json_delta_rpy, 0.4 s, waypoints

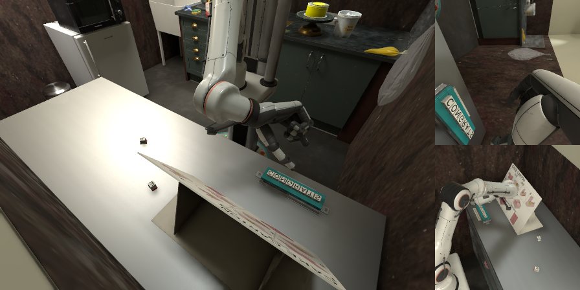R 419 458 157, -2 77 -63, -100 -1 2, 54, tips 21 15 177, 21 118 178, 9 62 105, -14 58 93, -30 56 83. Base. Camera 869 496 585, -57 -40 -72, -58 81 1

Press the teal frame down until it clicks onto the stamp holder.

{"arm": {"position": {"x": -32.0, "y": -34.8, "z": 9.0}, "rotation": {"roll": 0.0, "pitch": 0.4, "yaw": 0.4}, "grip": 0.40, "thumb": {"thumb_x": 0.1, "thumb_y": 0.1, "thumb_z": 0.0}, "index": {"index_x": -0.1, "index_y": 0.2, "index_z": 0.0}, "middle": {"middle_x": 0.0, "middle_y": 0.0, "middle_z": 0.2}, "ring": {"ring_x": 0.0, "ring_y": -1.0, "ring_z": 1.3}, "little": {"little_x": 0.0, "little_y": -1.0, "little_z": 2.0}}, "base": {"forward": -0.2, "left": 0.1, "turn_left": 0.0}}
